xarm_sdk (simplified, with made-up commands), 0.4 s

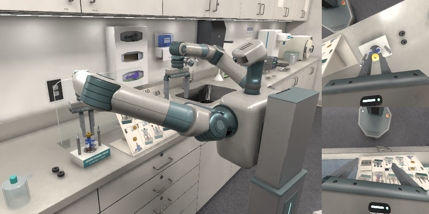R 435 79 235, 0 0 -100, 0 100 0, 128. L 523 545 133, 0 0 -100, 6 100 0, 26. Base. Camera -455 901 615, 73 -59 -34, -63 -78 0
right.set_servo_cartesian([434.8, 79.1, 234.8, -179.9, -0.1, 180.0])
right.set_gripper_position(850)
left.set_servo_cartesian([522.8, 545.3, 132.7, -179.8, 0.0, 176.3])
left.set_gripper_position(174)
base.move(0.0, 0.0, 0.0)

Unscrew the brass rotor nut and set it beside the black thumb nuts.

right.set_servo_cartesian([434.8, 79.2, 234.8, -180.0, -0.1, 180.0])
left.set_servo_cartesian([524.2, 546.4, 135.2, -180.3, 0.1, 238.7])
left.set_gripper_position(129)
